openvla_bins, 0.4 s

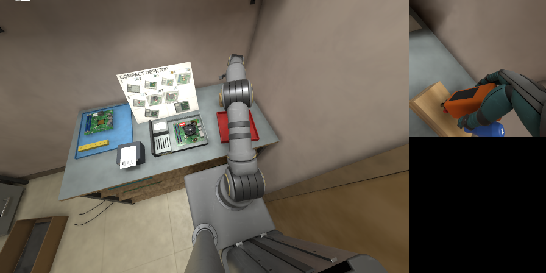R 157 -336 847, 21 49 84, -13 -84 52, 60, tips 13 3 105, 17 76 106, 3 75 106. Base. Camera 744, 0 -50 -86

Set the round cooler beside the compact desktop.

116 116 82 126 118 113 255 128 117 126 128 138 127 128 140 127 128 128 128
